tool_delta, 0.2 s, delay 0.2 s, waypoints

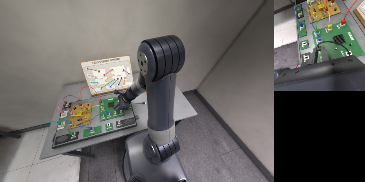R -151 595 318, -64 75 -17, -25 1 97, 15. Base. Head -15 51. Camera 722, 0 78 63, 100 0 0

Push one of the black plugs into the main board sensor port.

R492505523501502500485 B500500500 E500500
